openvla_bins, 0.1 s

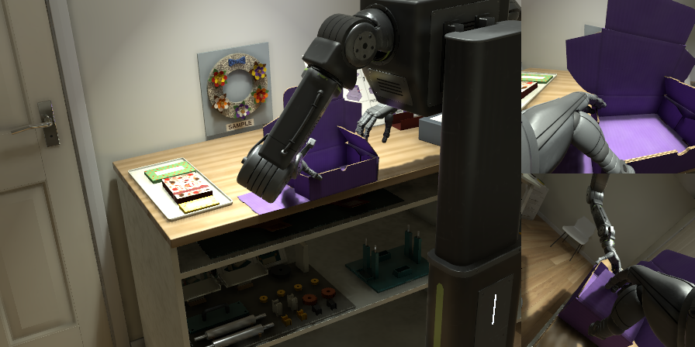R 329 -102 1786, -21 94 26, -86 -5 -50, 60, tips 12 3 105, 18 74 106, 4 76 105, -11 77 102, -23 78 90. L 128 -7 1726, 64 36 67, 57 36 -74, 81, tips 13 16 100, 17 -93 101, 6 -98 100, -12 -99 98, -24 -92 83. Base. Camera 1597, -7 -92 -40

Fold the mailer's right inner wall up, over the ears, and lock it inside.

123 132 127 128 128 128 200 128 128 128 128 128 128 128 128 128 128 128 128 128 128 128 128 128 128 128 128 128 255 127 129 128 128 128 128 128 130 129 128 129 129 128 129 129 128 128 128
